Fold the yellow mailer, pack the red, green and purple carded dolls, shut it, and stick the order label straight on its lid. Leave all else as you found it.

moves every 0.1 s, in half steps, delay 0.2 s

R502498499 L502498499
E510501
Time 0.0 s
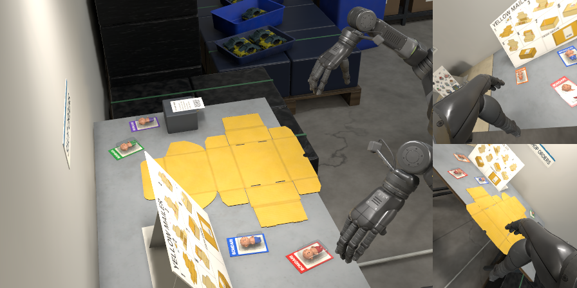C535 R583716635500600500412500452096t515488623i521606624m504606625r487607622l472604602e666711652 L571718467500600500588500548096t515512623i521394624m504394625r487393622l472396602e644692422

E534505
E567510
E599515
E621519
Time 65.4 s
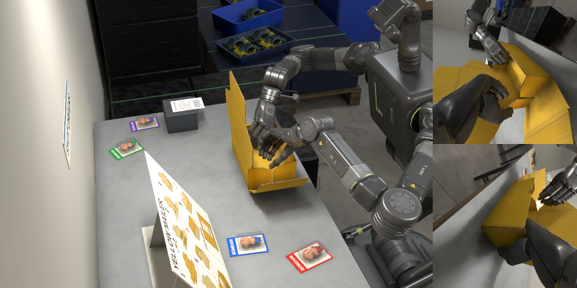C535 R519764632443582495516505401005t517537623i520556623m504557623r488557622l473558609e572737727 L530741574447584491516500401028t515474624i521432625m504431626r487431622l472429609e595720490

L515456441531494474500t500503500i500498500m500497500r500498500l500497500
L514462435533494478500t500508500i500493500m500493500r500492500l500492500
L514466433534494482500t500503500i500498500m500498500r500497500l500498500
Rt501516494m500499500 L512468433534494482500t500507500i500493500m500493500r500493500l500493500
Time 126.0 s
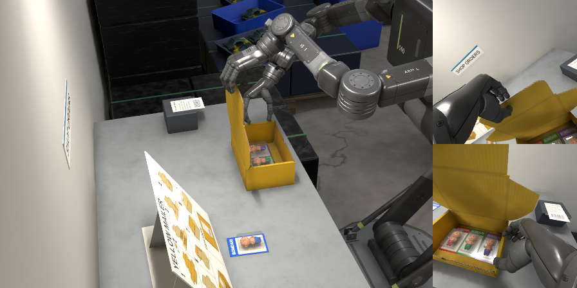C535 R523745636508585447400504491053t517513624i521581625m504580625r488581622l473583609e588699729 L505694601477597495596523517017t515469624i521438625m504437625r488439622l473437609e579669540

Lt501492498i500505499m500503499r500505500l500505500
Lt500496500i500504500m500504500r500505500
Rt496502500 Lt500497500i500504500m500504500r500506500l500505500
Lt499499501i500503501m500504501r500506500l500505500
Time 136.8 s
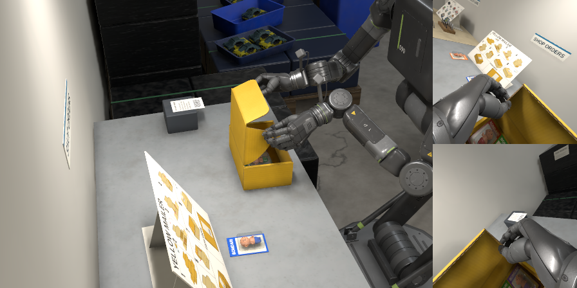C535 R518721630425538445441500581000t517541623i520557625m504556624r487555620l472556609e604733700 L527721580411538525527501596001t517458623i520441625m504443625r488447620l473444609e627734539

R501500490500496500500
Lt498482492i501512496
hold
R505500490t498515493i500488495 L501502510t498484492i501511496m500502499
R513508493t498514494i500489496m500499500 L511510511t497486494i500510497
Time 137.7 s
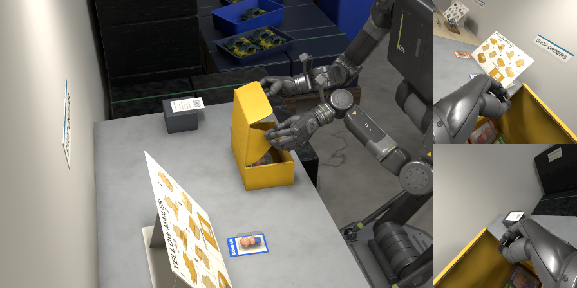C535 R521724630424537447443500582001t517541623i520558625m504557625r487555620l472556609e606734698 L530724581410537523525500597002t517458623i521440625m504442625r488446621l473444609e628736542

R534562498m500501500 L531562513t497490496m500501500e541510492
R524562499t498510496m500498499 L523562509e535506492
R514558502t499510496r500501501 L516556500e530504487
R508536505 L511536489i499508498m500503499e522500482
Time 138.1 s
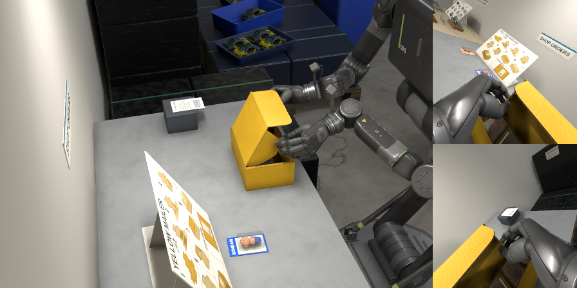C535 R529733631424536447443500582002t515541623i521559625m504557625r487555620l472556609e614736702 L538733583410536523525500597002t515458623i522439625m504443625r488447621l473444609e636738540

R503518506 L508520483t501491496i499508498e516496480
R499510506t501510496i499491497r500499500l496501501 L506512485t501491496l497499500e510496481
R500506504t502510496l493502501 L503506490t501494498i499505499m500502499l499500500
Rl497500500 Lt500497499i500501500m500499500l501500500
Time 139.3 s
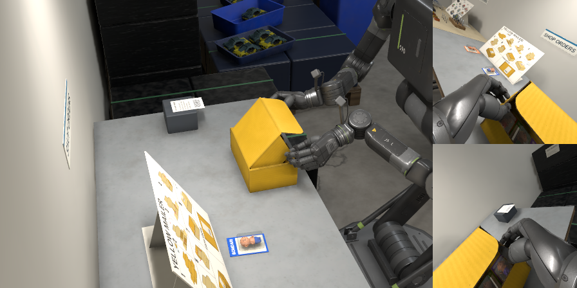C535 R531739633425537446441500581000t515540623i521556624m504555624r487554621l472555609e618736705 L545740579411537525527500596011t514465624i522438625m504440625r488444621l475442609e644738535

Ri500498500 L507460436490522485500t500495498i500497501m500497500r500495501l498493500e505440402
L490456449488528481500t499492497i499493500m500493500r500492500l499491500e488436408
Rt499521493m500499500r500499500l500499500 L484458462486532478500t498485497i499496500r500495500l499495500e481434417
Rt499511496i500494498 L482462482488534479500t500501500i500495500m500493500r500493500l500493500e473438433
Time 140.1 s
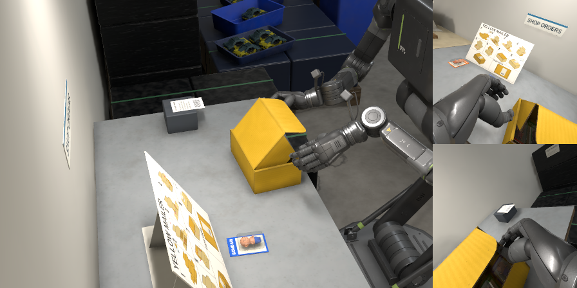C535 R531739633425537446442500581000t517538624i521552624m504554624r487553621l472554609e618736705 L547727563433559545558502582038t515479624i521427625m504426625r488426622l473424609e645718505

L479468494488530479500t500502500i500497500m500498500r500498500l500498500
L478470498486530478500t500506500i500494500m500494500r500494500l500495500
L477472506486530478500t500502500i500498500m500498500r500498500l500498500
L476474514484528480500t500507500i500494500m500494500r500494500l500496500
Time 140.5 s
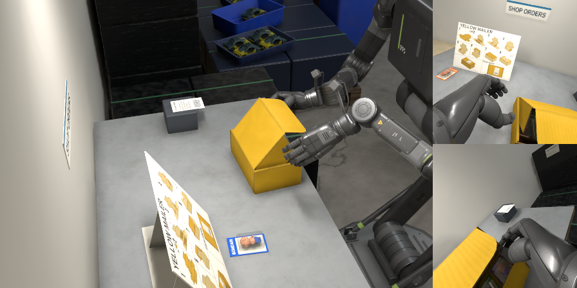C535 R531739633425537446442500581000t517538624i521552624m504554624r487552621l472554609e618736705 L544721562454572552574499567048t515485624i521421625m504422626r488421622l473419609e638705497

L477478524482528480500t500502500i500498500m500498500r500498500
L476484536480526480500t500507500i500494500m500493500r500493500l500496500
L475490546476524479500t500502500i500498500m500498500r500498500
L476494556474524481500t500507500i500493500m500493500r500493500l500496500
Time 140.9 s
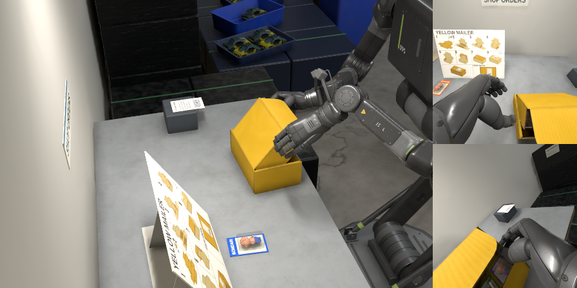C535 R531739633425537446442500581000t517538624i521552624m504554624r487552621l472554609e618736705 L540717565476583550586494551058t515490624i521417625m504417626r488416622l473414609e627698497

Rt500510497i499493497r500499500 L475496562474522481500t500502500i500498500m500498500r500498500e410478552
L477498564474520481500t500507500i500493500m500493500r500493500l500493498
L475498564472522481500t500502500i500498500m500498500r500498500l500497499
L477500564472522483500t500507500i500493500m500493500r500493500l499494497
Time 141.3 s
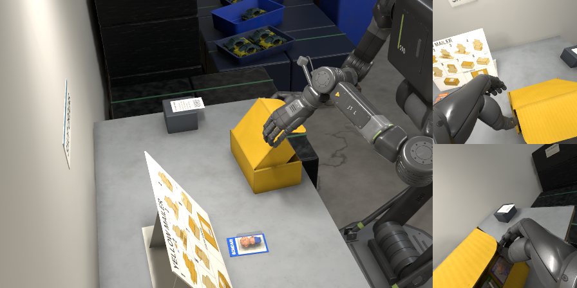C535 R531739633425537446442500581000t517538624i520552624m504554624r487552621l472554609e618736705 L536716575496593537592489538069t515495624i521411625m504411626r488410622l473410609e610695506

L475500564474522483500t500506500i500495500l499495498
L477502566474520481500
L476504572474520483500
L477516584479516488500
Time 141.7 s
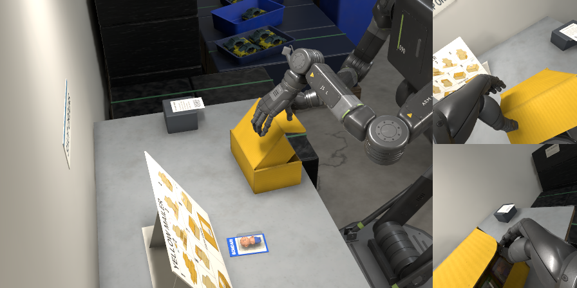C535 R531739633425537446442500581000t517538624i520552623m504554624r487551621l472554609e618736705 L531717588513598517595483526084t514502624i521404626m503404626r488404622l472404607e593690521

L478524586487512493500
L488518557
hold
hold
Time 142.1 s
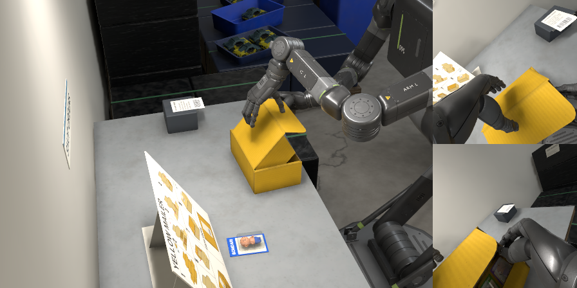C535 R531740633425537446441500581000t517538624i520552623m504554624r487551621l472554609e618736705 L527721604523597502596477518085t514504624i521403626m504404626r488403622l472402606e582685540

hold
Ri500492497m500499500r500499500l500499500 L502500498500500500500
L504502498500498496500t501503500i500496500m500496500r500496500l500498499
L517512496503486488500t501505500i500495500m500494500r500494500l500496498e500500500
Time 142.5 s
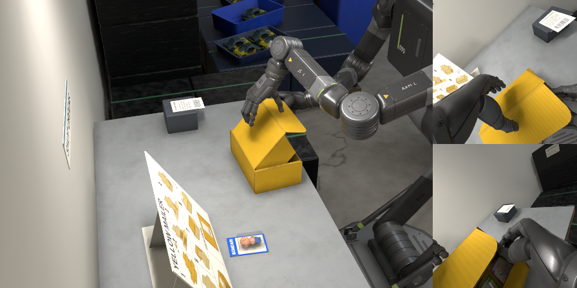C535 R531740633425537446442500581000t517538624i520552623m504554624r487551621l472554609e618736706 L527721605522598503596478518085t514504624i521403626m504404626r488403622l472402606e581686542

L527522491504478482500t500503500i500497500m501497500r500497500l500498499e503500492
L523528490501484490500t500502500i500499500m501498500r500498500l500499499e503504492
Rt500508498i500494498 L511526495500494502500t500497500i500502500m500502500r500502500l500502501
Rt500502499i500498499 L504522498496500514500t500495501i500502501m500501500
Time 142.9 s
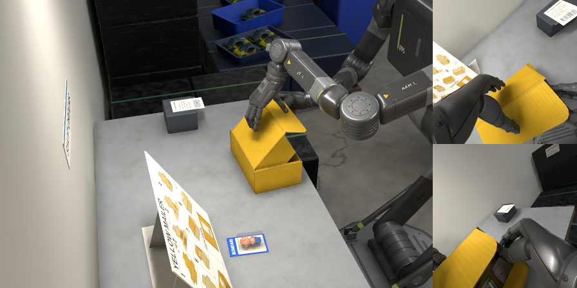C535 R531740633425537446441500581000t517538625i520552624m504553624r487550621l472553609e618736706 L530724604530595507591470527094t515508624i521399626m504399626r488398622l472399604e582686542

Rt500499500i500501500m500501500r500501500l500501500 L504518500496500520500t500491502i500504501r500505500l500502501
R504498498t500499500m500502500r500502500l500502500 L504510500496500514500
R508498501t500501500m500501500r500501500l500501500 Lt500494501i500503500m500501500r500504500l500502501
R517498506t500500499m500501500r500501500l500501500
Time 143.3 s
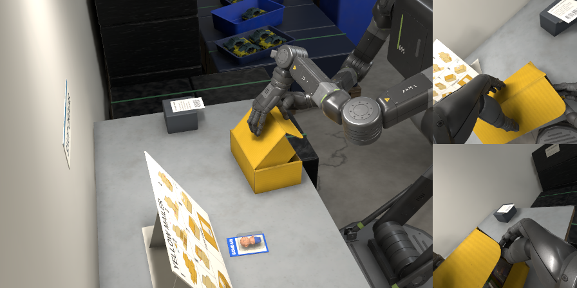C535 R531740633425538446441500581002t517536625i520552624m504553624r487551621l472554609e618736706 L531729604521598505594479528088t515503625i521402626m504400626r488402622l472403606e583688540

R524496519t500497500i500502500m500503500r500503500l500503500
R526490553t499490500i500511501m500510501r500508500l500511500e522476557 L502498498i500502500m500501500
R517482582504498500500t499496500i500507501m500504501r500509500l499507500e517456586 L502498498500500502500r500501500
R489480585516494502500t498494500i500510501m500508501r500512500l500510500e496442590 L500502498497500510500m500501500
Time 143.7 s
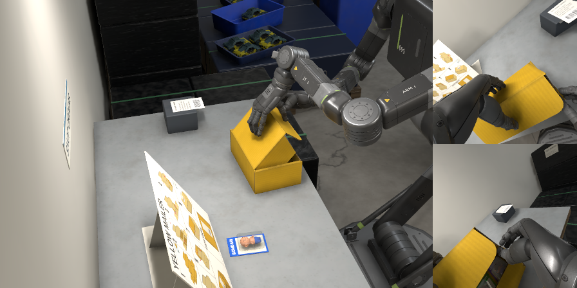C535 R534739636425538446441500581005t517535625i520554624m504556624r487553621l472556609e621736708 L531729604520598504594480528085t515501626i521403626m504401626r488404622l472404607e583689540

R462484570526488503500t499495500i500508501m500508501r500511500l500509500 L500508498496500516500t500497500i499502500m500501500
R446486550534484506500r500509500 L498510498496500518500r500501500l500501500
R446492532536484504500 L498512496496500518500t501497500m500501500
R449492527538484504500t499498500 L498508496496500518500t500496500i500501500m500502500r500502500l500501500
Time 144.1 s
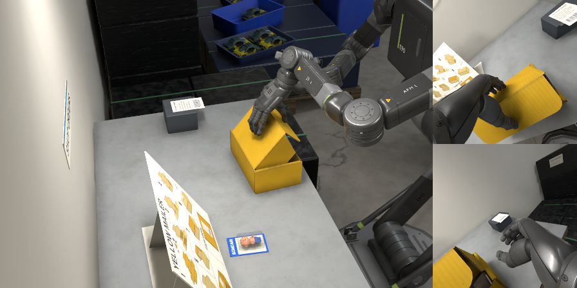C535 R531737652428543446437490577025t516527625i521567625m504566625r487567621l472569609e621725724 L531730604513599503595487528082t515500625i521405626m504402626r488405622l472404607e584689539

R451494525538484504500 L498506496496500518500
R451494525536484504500 L498506498496500516500t500496500i500502500m500502500r500502500l500501501
R449494525536484504500r500499500e463458524 L498506498496500514500t500496500m500502500r500502500
R451492525536482504500e465456522 L498504496497500512500i500502500l500502501
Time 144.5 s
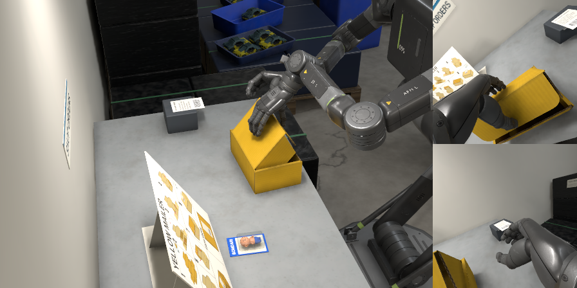C535 R520736658432555451429469563029t515524625i521569626m504569625r487570621l472571609e614717731 L530731603501600500596499529079t515498625i521406626m504404626r488407622l473406607e585691538

R455492521534484504500 L498504496499500510500t501496500i500502500m500502500r500502500l500503501
R474494513520490500500t500501500 L498502496t501496500i500502500m500502500r500502500
R492498503 Lt501495500i500502500m500502500r500502500
R500498498502500500500 Li500502500m500502500r500502500l500501501
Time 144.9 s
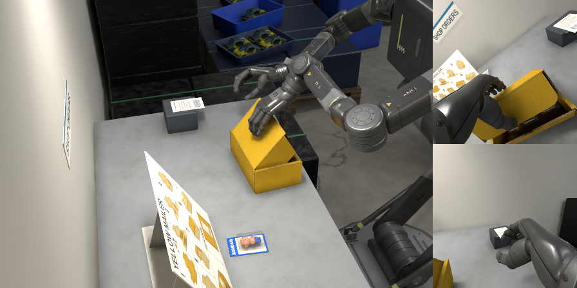C535 R510735663436564458424454546030t515524625i521569626m504569625r487569621l472571609e607709735 L529732603494600499596506528075t515497625i521408626m504406626r488409622l473408608e585692537

Lt500495500i500503500m500503500r500503500l500502501
Ll500503501
R489496505508496501500 L500502498497502508500t500495500i500503500m500503500r500503500
R470496515522490502500 L500508500496504516500t500495500i500503500l500502500
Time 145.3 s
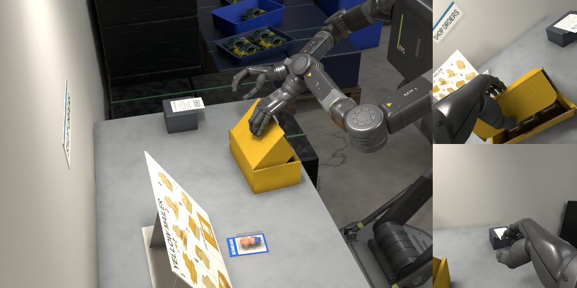C535 R510736664436565458423454545029t515525625i521569626m504569625r487569621l472571609e606708735 L529732603494600499596506529070t515494625i520410626m504408626r488412622l473410609e586692537

R455494521534486504500 L502512500496506522500t500495500i500504500m500502500r500502500
R451494523536484504500 L502514500495506524500t500495500i500504500m500502500r500502500l500502500
R451492525536482504500 L506516501495506524500t500495500i501504500m500503500r500503500l500502500e509510493
R451494525538482504500 L510520501497504524500t500494500i501504500l500502500e509514495
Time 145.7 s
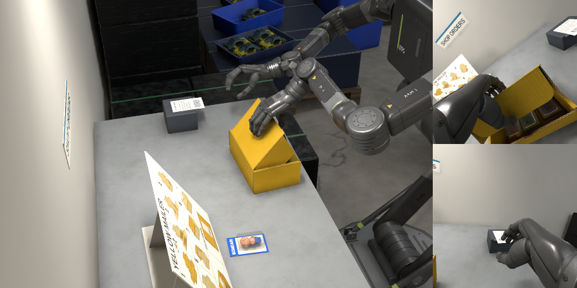C535 R503735667438570465422446531029t515525625i521569626m504569625r487569621l472571609e604705736 L528734603483598496595517526065t515492625i520412626m504411626r488414622l473413609e586693536

R451494525538484504500 L514524502497502526500i501505500m500503500r500503500l500502500e510520499
R453494523536484504500 L516526502495500526500t500494500i500505500r500501500l499502500
R451492523536484504500 L514522502495500524500m500503500l499502500
R451494523536484504500 L510522501498502520500l500502500
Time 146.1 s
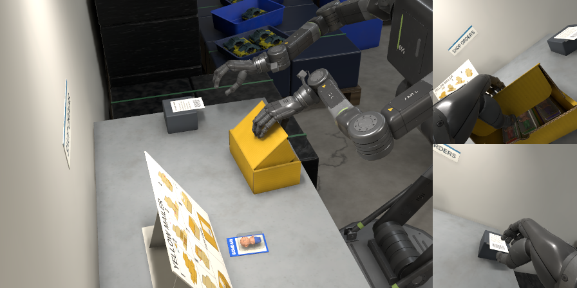C535 R493735673440576477421439506029t515525625i521569626m504569625r487569621l472571609e598700736 L529737603466594494591535523061t515489625i521414625m504414626r488417622l473416609e588696535

R464494516528488503500 L510514501499502508500t500498500i500502500m500501500l501500500
R485496506 L508504501501500490500t501500500i501500500
R500498500502498500500 L508498501500498478500t500501500i500499500m500499500r500499500l500498500
L508496503501498472500r500501500
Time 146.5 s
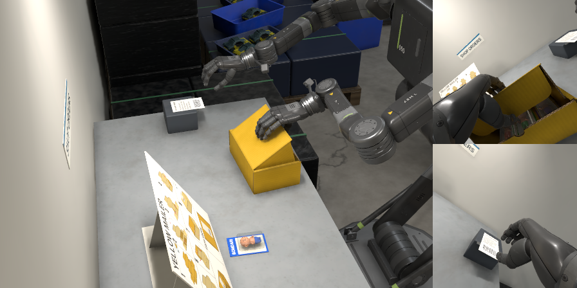C535 R484734677440579488423439485029t515525625i521569626m504569625r487569621l472571609e593695735 L531740604457590492587544522061t515489625i521414625m504413626r488416622l473417609e590700535

L510498503503498470500t500499500i500501500m500499500r501500500l500498500e489486507
R502496498 L510498501506498466500t500501500i501500500m500499500r500499500l500497500
L512498501508500463500t500506500i500496500m500496500r500492500l500492499
L514500502510500463500t500503500i500499501m500499500r499494500l500495499
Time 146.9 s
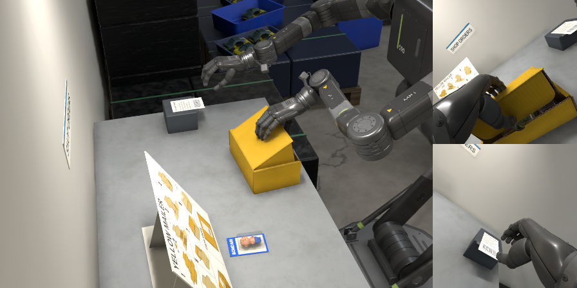C535 R484734678440579487423439484029t515525625i521569626m504569625r487569621l472571609e593695735 L532739604474596493593527524068t515493625i521410625m504410626r488414622l473415609e589698536

L516504502510500465500t500507500i500495501m500496500r499491499l500493498
L518508502510500465500t500503500i500497501m500499500r500497500l499496499
L518512504508500467500t500505500i500495500m499497500r500496500l499494498
L516514504507500471500
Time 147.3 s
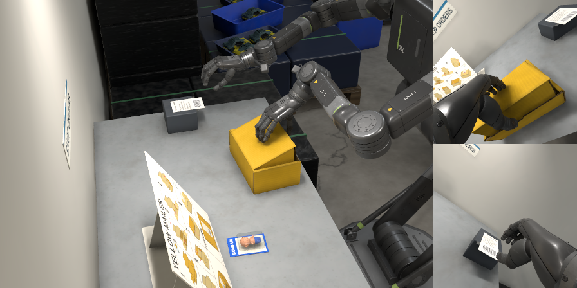C535 R484734678440579487423439484029t515525625i521569626m504569625r487569621l472571609e593695735 L535739605497600499597503525082t515500625i521404626m505402625r487405621l473407608e588696536

L514514502507500477500i500498499e498498504
L510514499506500485500i500500499m500504501
L506514499503500490500i500502500m500505501
L506516499i500503500m500506501
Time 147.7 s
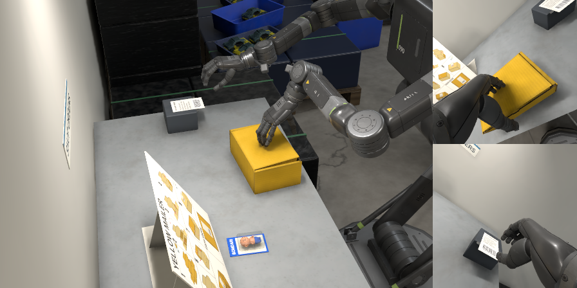C535 R484734678440579487423439484029t515525625i521569626m504569625r487569621l472571609e593695735 L538742606515599503596485524090t515503625i521400625m504397625r487403622l472404606e587696537

L506512501m500506501
Lm500506501
Lm500506501
Lm500507501
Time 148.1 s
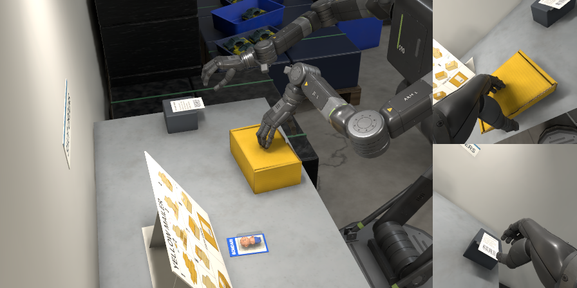C535 R484734678440579487423438484029t515525625i521569626m504569625r487569621l472571609e593695735 L538743606516599504596484524087t515503625i521403625m504399625r487403622l472404606e587696537

hold
Lm500507502
L508508499m501507502
Lm501508502
R502496496
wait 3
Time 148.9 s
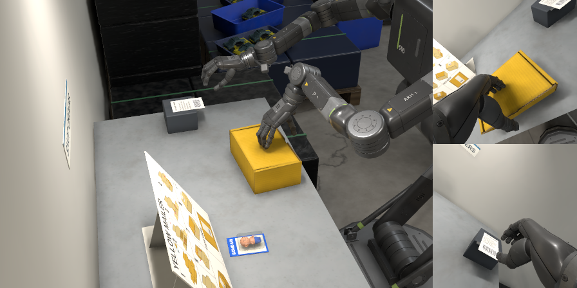C535 R484734678440579487423438484029t515525625i521569626m504569625r487569621l472571609e593695735 L538743606515599504596484524086t515503625i521404625m504402625r487403622l472404606e587696537

R502520498498500514500 L508498501
R502544496495500526500 L508486501
R502554496495500528500 L506476501
R496540500495500524500 L502470498m500498499
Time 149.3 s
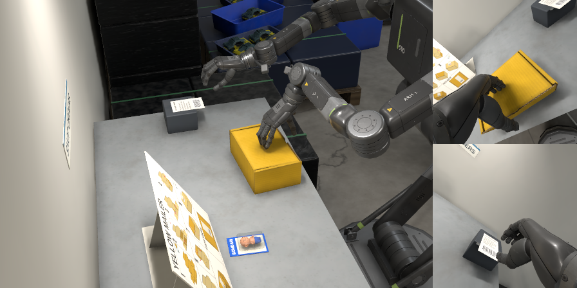C535 R484735677437577487425436485029t515525625i521569626m504569625r487569621l472571609e593697735 L538743606516599504596483524084t515503625i521404625m504405626r487403622l472404606e587696537

R494532499496500522500 L502472498m500496499
R492530499496502520500e522566444 L502472498m500495499
R488532497498502518500t500501500i500498500m500498500r500499501l500499500 L502476498
R475526493498502518500
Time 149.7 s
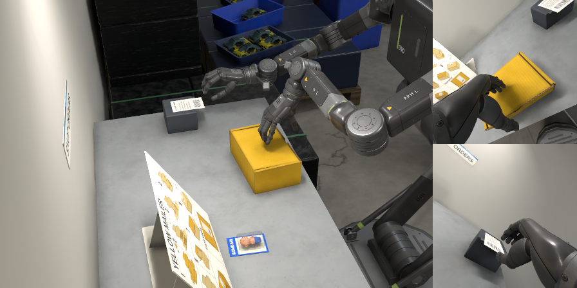C535 R483744677425564484437423487029t515525625i521569626m504569625r487569621l472571609e601717725 L538738606518598504595482524083t515503625i521404625m504406626r487403622l472404606e587695537

R467520488496500516500t500504500i500496500m500496500r500497500l500496500
R467508488499498512500t500505499i500497499m500499499r500496500
R473502491t500502500i500498500m500499500r500498500l500499500 L502498498
R483498494r500495500l500496500
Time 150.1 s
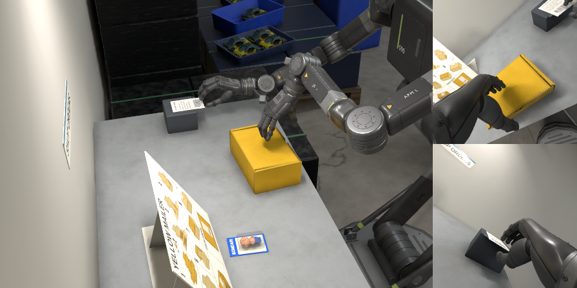C535 R478750676418555484446416490025t515527625i521567626m504567625r487568622l472570609e598722716 L538736606518598504595482524085t515503625i521404625m504403625r487403622l472404606e586693537

R492498497t500504499i500497500m500498500
Rt500503500m500497500r500497500
Rm500499500
Rt500499500m500499500r500499500
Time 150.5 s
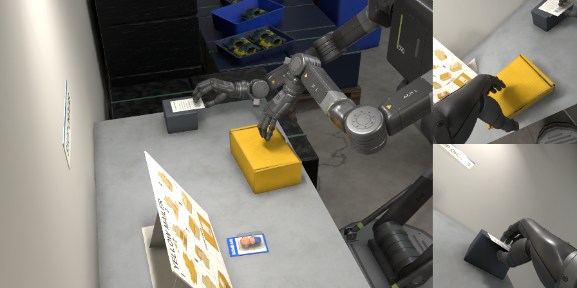C535 R473751675417553483448415489020t515529624i520564626m504566625r487563622l472565609e593720713 L538736606518598504595482524085t515503625i521404625m504403625r487403622l472404606e586693537

Rt500504500i501496500m500495500r500495500l500496500
Rr500495500
R502496498i500496500m500495500r500494500l500496500
Rt500504500i500495500m500495500r500494500l500496500
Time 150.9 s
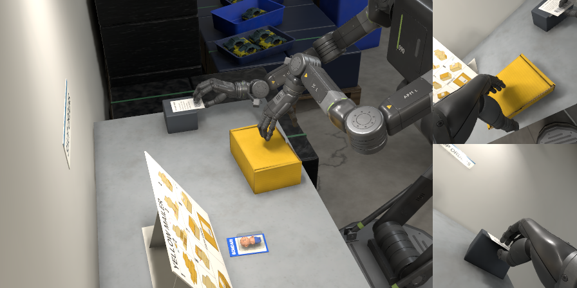C535 R473751675417553483448415489013t515533624i521560625m504561625r487559622l472562609e593720713 L538736606518598504595482524085t515503625i521404625m504403625r487403622l472404606e586693537

Rt500504500i500495500m500495500r500494500l500496500
Rt500504500i500495500m500495500l500496500
R502498498i500501500m500499500r500500499l500496500
Rt500504499i499497499m500499499r500497499l500495500
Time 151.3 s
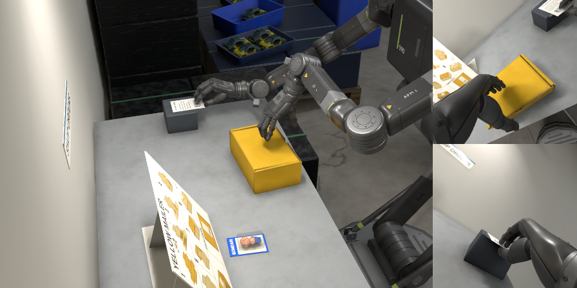C535 R473751675417553483448415489004t515537625i521556626m504556626r487553622l472557609e593720713 L538736606518598504595482524085t515503625i521404625m504403625r487403622l472404606e586693537

Rt501508497i499495498m500498498
Rt501511496i499492497m500496498r501498499
Rr501497499
Ri500492497m500495498r501496498l500499500
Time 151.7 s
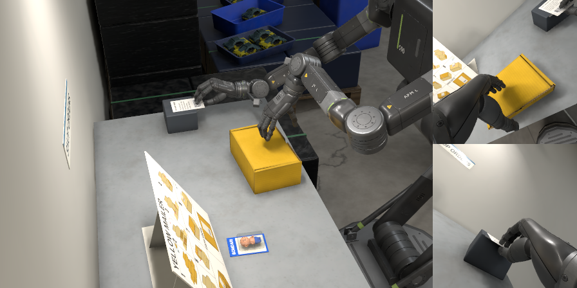C535 R473750675417552483449415489001t515539624i521555626m504556625r487553622l472552609e593720713 L538736606518598504595482524085t515503625i521404625m504403625r487403622l472404606e586693537

Rr500497499
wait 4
L502496498
hold
hold
hold
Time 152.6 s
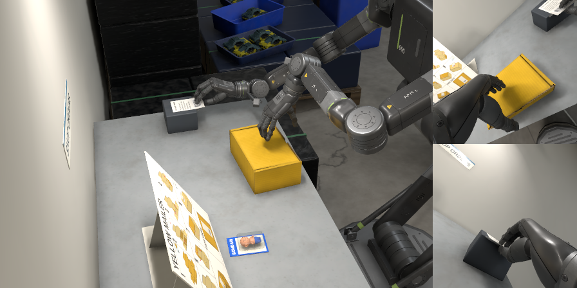C535 R473750675416552483449415489000t515540623i521554625m503555625r487553622l472551609e593720713 L538735606518598504595482524085t515503625i521404625m504403625r487403622l472404606e586693538

R502496498 L500474482500510502500t500497500i500503500m500504500r500503500l500502501
R502488498 L496454463502522504500m500501500r500506500l500504502
R506482499 L492460447501532506500t500493501i500505501m500502500
R512478499 L492484443501536506500t500498500i500505500m500504500r500503500l500503501
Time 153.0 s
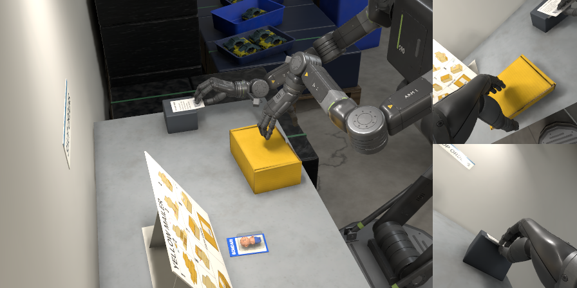C535 R473750675417552483449415489000t515541623i521554625m503554625r487553622l472551609e593720713 L538732604517598503596482520082t515502625i521405625m504405625r487404622l472405607e586693536

R518472502t500508497m501498499r501497499 L492496441501538506500t500497499i500505500m500505500r500504500l500503501
R524466505e529512511 L493498439501538506500t500496499m500505500r500505500l500505501e537488436
R532456505e539516512 L491500439501538506500t500497499i500505500m500505500e539486438
R540444506e548518517 L489500438501538508500t500495500i500505500m500505500r500505500l500505500
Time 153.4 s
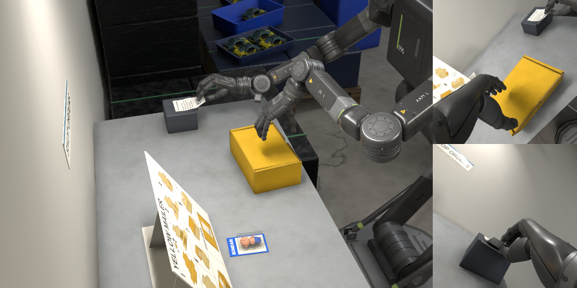C535 R475746675417553483448415489000t515541623i521553625m504553624r488550621l472551609e596720716 L536729592514599500599486494072t515497625i521411625m504409625r488410622l472409609e591689523

R545430509e549508528 L489500438503536508500t500495500i500505500m500505500r500505500l500503500
R550420503e537484546 L491500439503536506500t500494500i500505500m500505500r500505500l500504500
R553426472e516466552 L491500439501538506500t500495500i500505500m500505500r500505500l500503500
R558442434500498500500e500466538 L490500441501538506500t500495500i500505500m500505500r500505500l500505500
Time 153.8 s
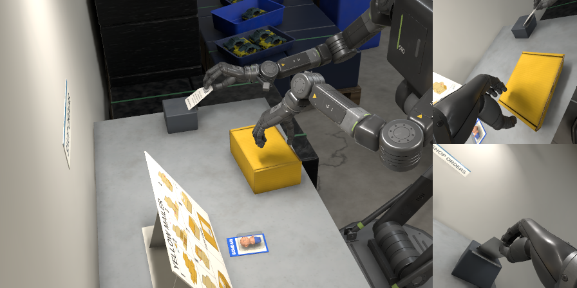C535 R483734677417553483448415489000t515542623i521553625m504553625r488549621l472551609e605723719 L533729580508600499595492468061t515491624i521417625m504415625r488416622l473415609e599687512

R560456412500496500500e492482515 L491500439501538508500t500495500i500505500m500505500r500505500l500504500
R561460406500496500500e492494501 L490500441501536508500t500496500i500505500m500505500r500505500l500505500
R563470404500496500500e491506489 L494500459501524506500t500496500i500505500m500505500r500504500l500504500
R565478406500496500500 L498498484500510502500t500496500i500505500m500505500r500505500l500505500
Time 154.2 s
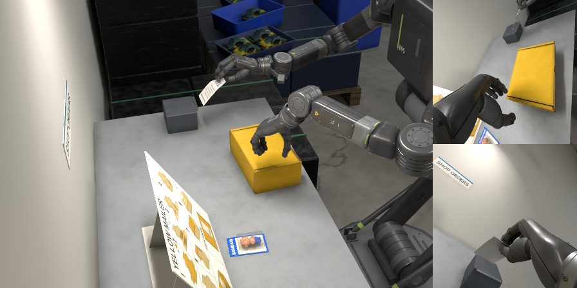C535 R495723664417553482449415488000t515542623i521553625m504554625r488549621l472551609e607717727 L531730567503600498583496444049t515485624i521423625m504421625r488422622l473420609e607685504

R569488407500496500500 L502498498t500496500i500504500m500505500r500504500l500504500
R571494407498494500500 Lt500496500i500505500m500505500r500505500l500505500
R571498407500494500500e503536454 Lt500496500m499505500r500504500l500504500
R571500405500494500500e501536450 Lt500496500i500505500m499505500r500505500l500505500
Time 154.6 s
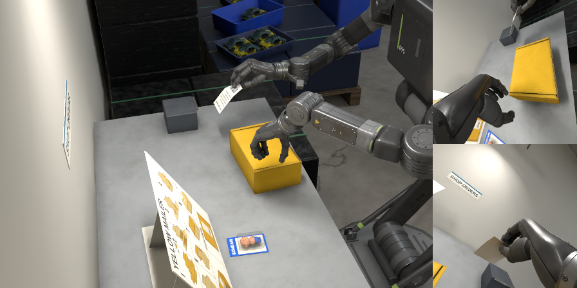C535 R508719644418553480449415487000t515542623i521553625m504554625r488549621l472551609e606721723 L530730564502600498578497438038t515481624i521429625m505428625r488428622l473426609e609685502

R569500403e503538438 Lt500496500i500504500m500505500r500504500l500504500
R563502404500496500500e506540430 Lt500494500i500505500m500505500r500505500l500505500
R555504399e505540418 Lt500496500i500504500m500505500r500504500l500504500
R545508398e502538412 Lt500496500
